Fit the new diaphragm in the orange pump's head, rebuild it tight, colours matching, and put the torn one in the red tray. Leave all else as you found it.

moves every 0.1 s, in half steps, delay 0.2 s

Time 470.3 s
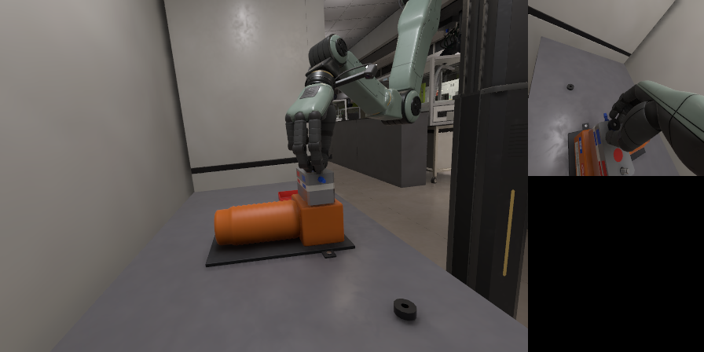C511 R528516371500600501451500413026t519534649i531578649m508579650r487548577e605490442

R498500499499420497500r500500502
R497500501499418497500i500500501r500500502
R497498501501426498500t500502500m500498500
R499498502501458498500t500505500i500496500m500495500r500500501
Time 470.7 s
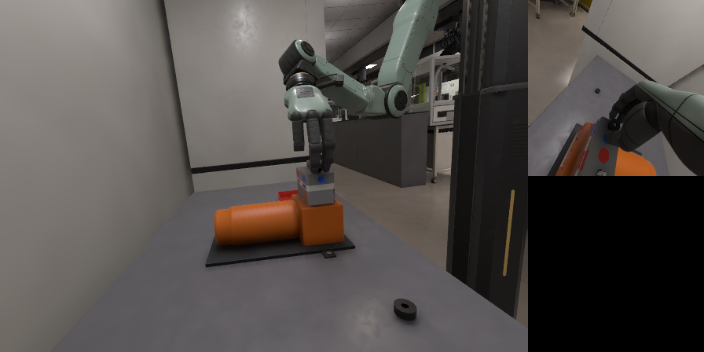C511 R528516371499600500509500400026t519534649i531578649m508579650r486548579e591483438

R500498500501496498500i500494500
R502500501500538500500t500502500i500498500m500499500
R502500501500570500500t501508498i499497499m500497498r500500499
R502500501500582500500t502516495i498494497m500494497r500500496
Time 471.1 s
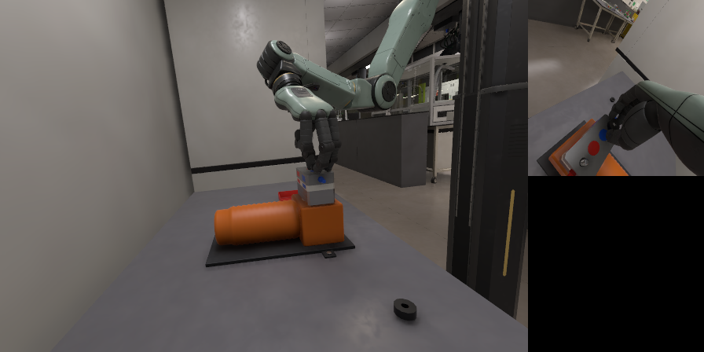C511 R527516371500600500529500404021t519536649i531576650m508576650r486548580e590481437

R502500501500580500500t504523492i498490496m499489495
R501498498500576500500t504523492i498489496r500500496
R501498498499574502500t504523492i498487496m499488495r500500497
R501498498501572503500t503523492r500500497
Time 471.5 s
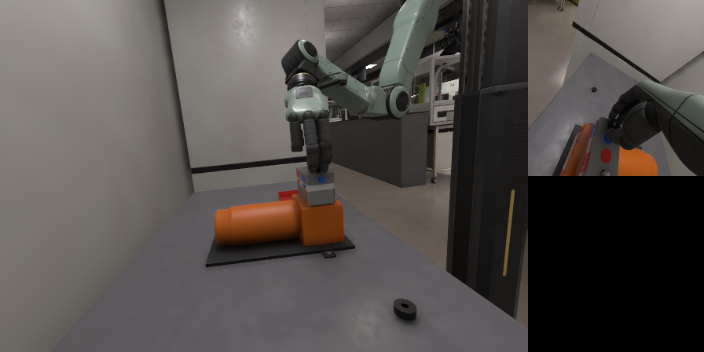C511 R528517372501600500470501405018t519539648i531575649m508575649r486548576e603489441

R501498498502570501500m500489496r500501497
R500498500502570501500r500501497
R500498500501570503500
R500498500499570502500r500501497
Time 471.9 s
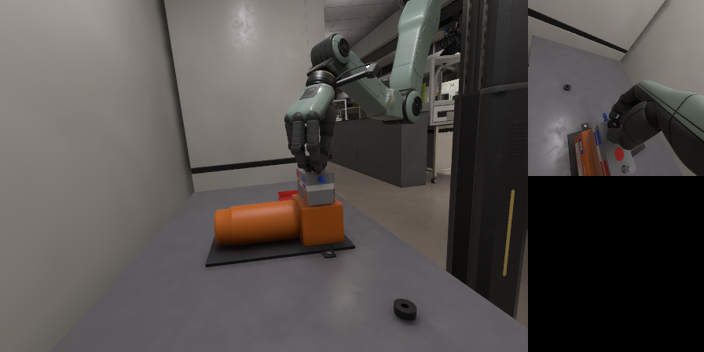C511 R528517371501600500425501434017t519539648i531575650m507575649r486549572e612492441

R500498500500570500500
R498498499502572501500
R498498499502574501500r500501498
R500498500500576500500
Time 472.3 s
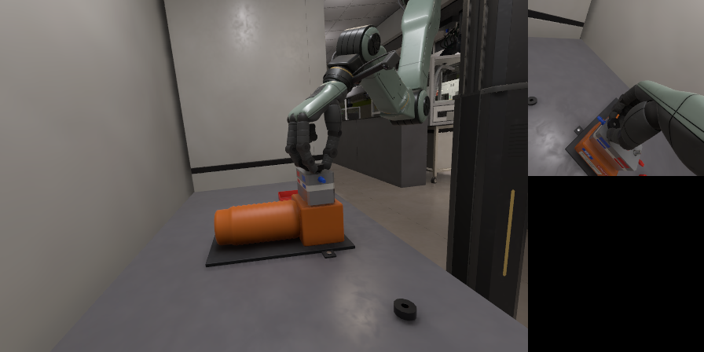C511 R528517371501600500402500482017t519538648i531575650m507575649r486550569e614491436

R500498500501580498500
R499498502501582498500
R499498502502564501500
R499498502502530501500
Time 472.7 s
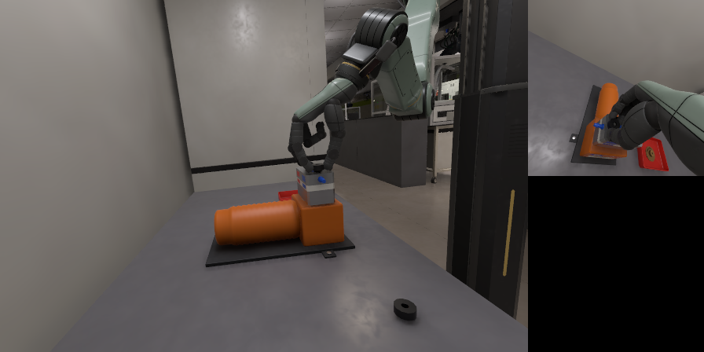C511 R528517371500600499409501541017t519538648i531575650m507575649r486551567e608486424

hold
Rt502520493i499490497m500491496r500501500
Rt502522493m500490496
Rt501511497i499495499m500495498
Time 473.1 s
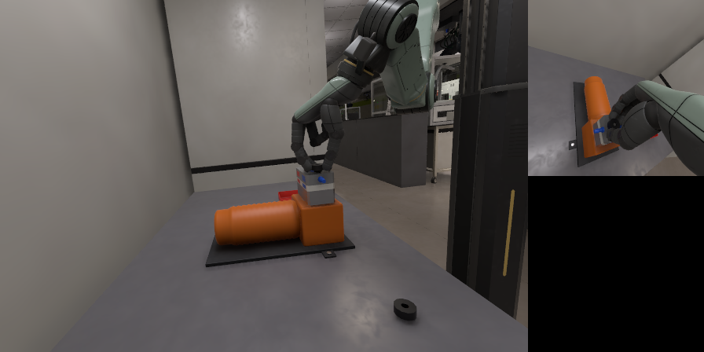C511 R528517371500600500420500559017t519538648i531575650m507574649r486551567e607484421

Rt500501500i499500500m499500500r500499500
R499498502500496500500t500499500i499501500m500501500
R499498502500492500500
R501500503498472499500i500501500m500501500
R502500501498442499500t500500499i500501500m500502500
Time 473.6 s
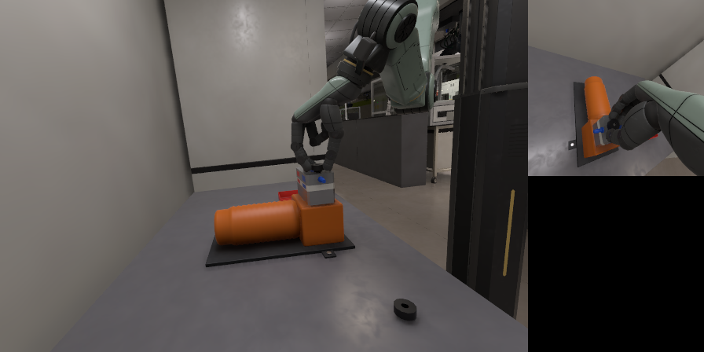C511 R528516371500600500418500558021t519535649i531576650m507576650r486551567e607484421

R502500501500424500500i500502500m500502500
R501500503500422500500
R499500502500422500500t500499500
R500500500497424501500
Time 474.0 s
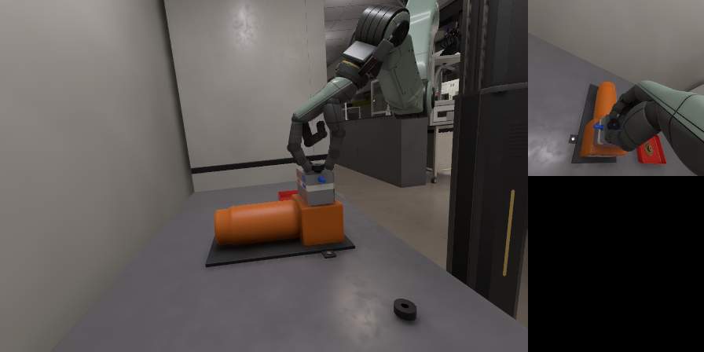C511 R528516371501600500401501517023t519535648i530578650m507577650r486551567e612490432

R500500500497428501500i500499500
R499500502498428499500r500499502
R499500502498428499500i501500500m500501500r500499506
R500500500497428501500i500501500r500499506
